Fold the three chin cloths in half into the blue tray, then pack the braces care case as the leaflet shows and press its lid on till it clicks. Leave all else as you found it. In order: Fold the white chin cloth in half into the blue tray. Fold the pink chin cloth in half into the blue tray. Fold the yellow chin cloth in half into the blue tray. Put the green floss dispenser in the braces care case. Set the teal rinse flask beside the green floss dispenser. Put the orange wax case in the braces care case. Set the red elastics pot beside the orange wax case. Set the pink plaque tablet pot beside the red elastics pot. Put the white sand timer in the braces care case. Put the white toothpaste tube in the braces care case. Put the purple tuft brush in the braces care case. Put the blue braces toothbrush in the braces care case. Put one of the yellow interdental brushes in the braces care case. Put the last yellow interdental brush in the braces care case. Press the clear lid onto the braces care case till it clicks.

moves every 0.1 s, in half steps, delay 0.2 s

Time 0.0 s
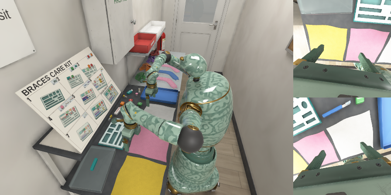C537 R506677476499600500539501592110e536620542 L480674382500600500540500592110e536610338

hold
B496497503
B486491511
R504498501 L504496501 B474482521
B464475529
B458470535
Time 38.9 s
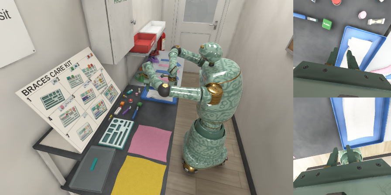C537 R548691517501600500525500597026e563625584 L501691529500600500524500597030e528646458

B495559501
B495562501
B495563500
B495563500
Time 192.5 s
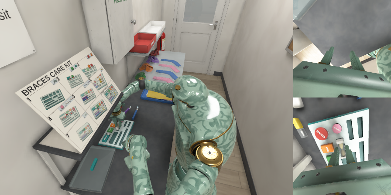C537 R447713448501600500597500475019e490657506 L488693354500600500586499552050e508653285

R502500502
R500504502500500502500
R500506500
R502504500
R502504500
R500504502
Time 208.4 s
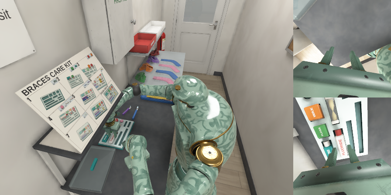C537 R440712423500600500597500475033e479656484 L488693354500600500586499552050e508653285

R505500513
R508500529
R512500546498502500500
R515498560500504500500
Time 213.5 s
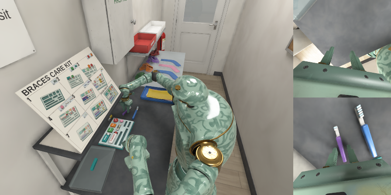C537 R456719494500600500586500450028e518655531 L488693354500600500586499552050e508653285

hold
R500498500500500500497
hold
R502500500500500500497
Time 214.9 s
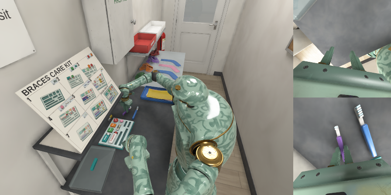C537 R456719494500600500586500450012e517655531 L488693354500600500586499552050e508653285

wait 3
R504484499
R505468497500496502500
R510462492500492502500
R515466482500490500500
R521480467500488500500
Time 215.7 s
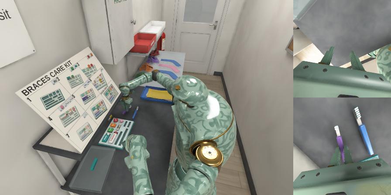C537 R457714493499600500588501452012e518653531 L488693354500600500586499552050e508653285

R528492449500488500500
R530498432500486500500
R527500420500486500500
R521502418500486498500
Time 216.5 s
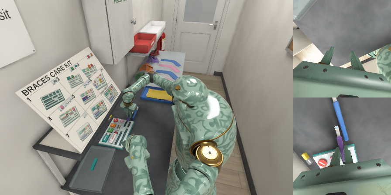C537 R464711465499600500595501469012e507655524 L488693354500600500586500552050e508653285

R488502427500496500500
R488500427500496500500
R486500425500496500500
R484502426498496500500
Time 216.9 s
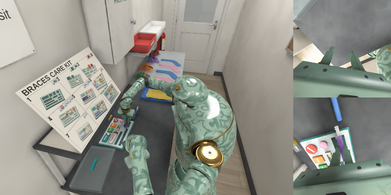C537 R462712449500600500596500472012e495657513 L488693354500600500586500552050e508653285

R484502428
R480500427
R474500428500498502500
R472502437
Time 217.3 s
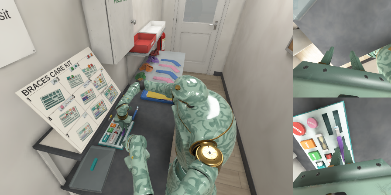C537 R458712433500600500597500474012e486658500 L488693354500600500586500552050e508653285

R471502451
R473500469
R476500485
R485500495
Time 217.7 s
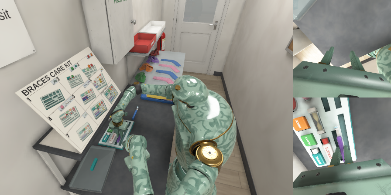C537 R451713422500600500597500475012e481658488 L488693354500600500586500552050e508653285

hold
hold
hold
R500502500
R500504502500500498500
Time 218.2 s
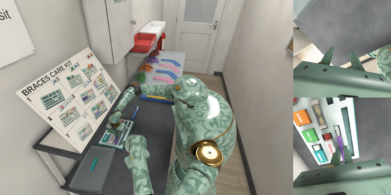C537 R449713421499600500597501475012e480658487 L488693354500600500586499552050e508653285

R502506502
R502506500
R502506500
R500504500
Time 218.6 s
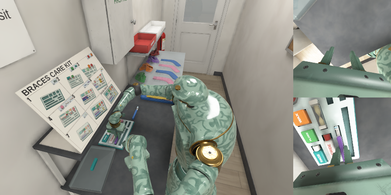C537 R449714422500600500597500475012e480659487 L488693354500600500586499552050e508653285

R500504502
R502504502
R502504500
R500506500
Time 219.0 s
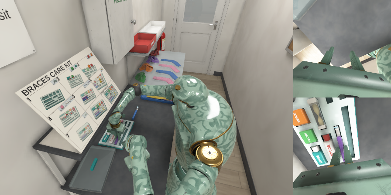C537 R449716422500600500597500475012e480659487 L488693354500600500586499552050e508653285

R500506500
R502504500
R502504500
R500498500
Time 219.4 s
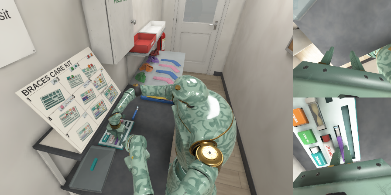C537 R449717422500600500597500475012e480660487 L488693354500600500586499552050e508653285

hold
hold
hold
hold
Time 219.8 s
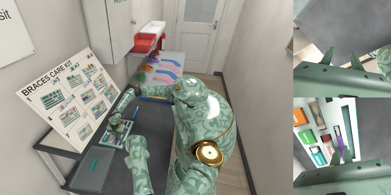C537 R449717421500600500597500475012e480660487 L488693354500600500586499552050e508653285

R502500500
R502500500500500500506
hold
hold
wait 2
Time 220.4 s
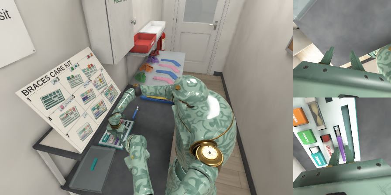C537 R449717421500600500597500475018e480660487 L488693354500600500586499552050e508653285

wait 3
R500490502
R500480502
R500474500
R502476500
R502486500
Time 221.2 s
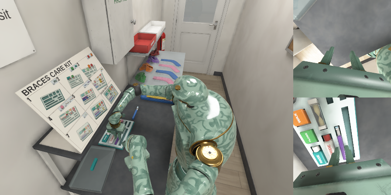C537 R449713422500600500597500475018e480658487 L488693354500600500586499552050e508653285

hold
hold
R505498513500500500512
R510498528
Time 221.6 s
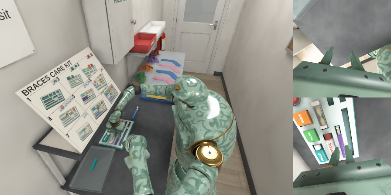C537 R449712422500600500597500475018e480657487 L488693354500600500586499552050e508653285

R516498546
R521500557
R525500566
R529498574500498500500
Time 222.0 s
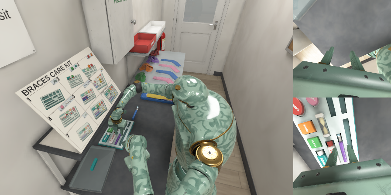C537 R452712431500600500597500475030e484657496 L488693354500600500586499552050e508653285

R529498576
R531500575
R531500575
R529498576
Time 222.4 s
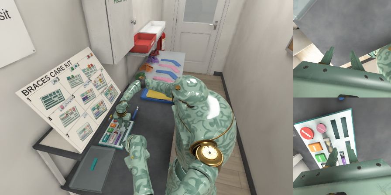C537 R458712447500600499597500476030e493656511 L488693354500600500586499552050e508654285

R529498576
R531496575
R533494575
R530492573
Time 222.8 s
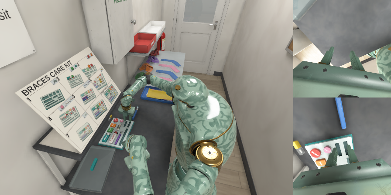C537 R464711463500600500597500476030e506654523 L488693354500600500586499552050e508654285

R529492567
R526492560
R521494547
R516496533
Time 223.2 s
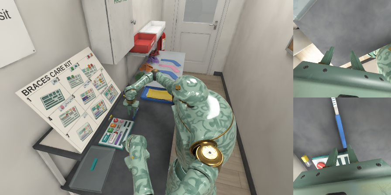C537 R471710478500600500597500476030e519652532 L488693354500600500586499552050e508654285

R508498517
R503498505
hold
hold
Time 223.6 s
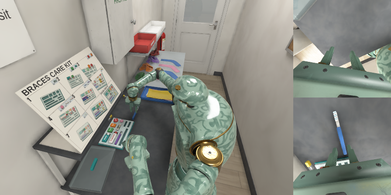C537 R473709483500600500597500476030e524651534 L488693354500600500586499552050e508653285

hold
R502502502
R503504505
R504506509
R506506509
R506508507
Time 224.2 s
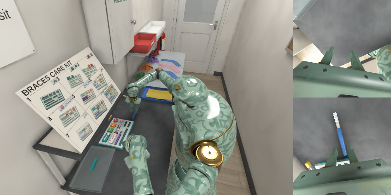C537 R473710484500600500597500476030e525651534 L488693354500600500586499552050e508653285

R506508507
R504508507
R503508505500498500500
R503508505
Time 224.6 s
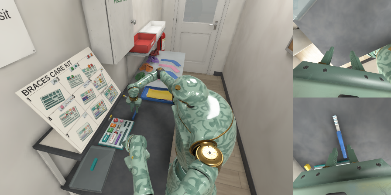C537 R474712485500600500597500476030e527652535 L488693354500600500586499552050e508653285

R503508503
R502510500
R502510500
R500510500
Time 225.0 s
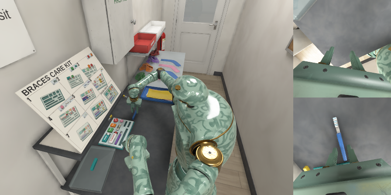C537 R474714486500600500597500477030e527652535 L488693354500600500586499552050e508653285

R500510500
R502510500
R502510500
R502510500
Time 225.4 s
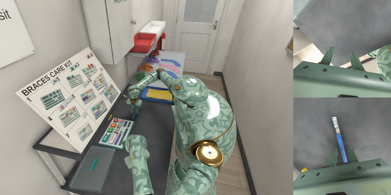C537 R474717486500600500597500477030e527653535 L488693354500600500586499552050e508653285

R500508500
hold
hold
R502498500500500500497
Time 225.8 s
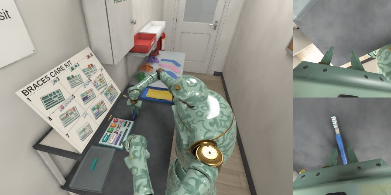C537 R474719486500600500597500477030e527653535 L488693354500600500586499552050e508653285

hold
R500500500500500500497
R500500500
R502500500500500500497
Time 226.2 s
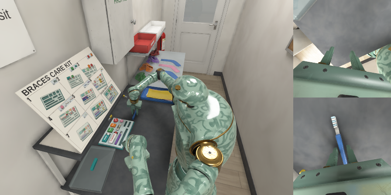C537 R474719486500600500597500477025e527653535 L488693354500600500586499552050e508653285

R502498500
R500498500500500500497
hold
R500500500500500500497
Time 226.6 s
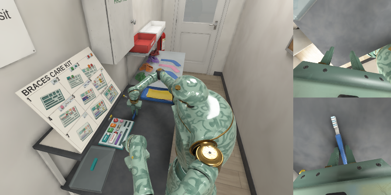C537 R474719486500600500597500477019e527653535 L488693354500600500586499552050e508653285

hold
R502498500500500500497
hold
R502498500500500500497
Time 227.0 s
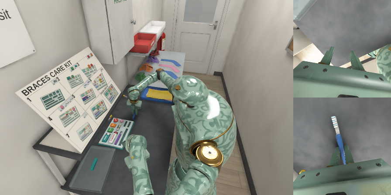C537 R474719486501600500597500477013e526653535 L488693354500600500586499552050e508653285

hold
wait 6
R500484500
R500470500
R499466496
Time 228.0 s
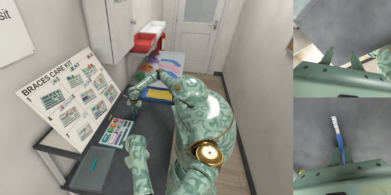C537 R474717486501600500597500477013e527653535 L488693354500600500586499552050e508653285

R500472490
R495484479
R493494467
R488498456500502502500
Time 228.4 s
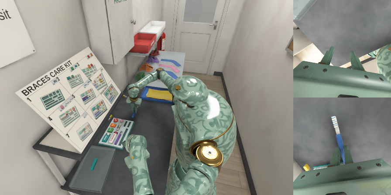C537 R474712484501600500597499476013e525652534 L488693354500600500586500552050e508653285

R486500446
R484500436
R482498428
R481498422
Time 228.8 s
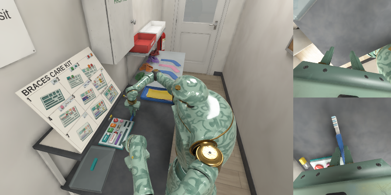C537 R471712472500600500597500476013e515654529 L488693354500600500586500552050e508653285

R478498419
R477500415
R477500415
R480498416498502500500
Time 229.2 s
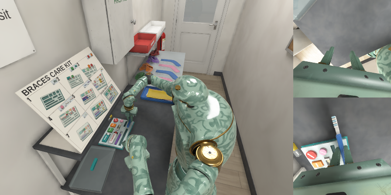C537 R466712454500600500597500476013e500656518 L488693354500600500586500552050e508653285

R480498420
R480498427
R481500431
R482502436
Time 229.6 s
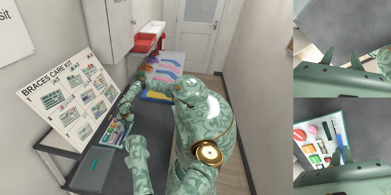C537 R461712437500600500597500475013e488658504 L488693354500600500586500552050e508653285

R486502446
R489502459
R492500471
R497500484
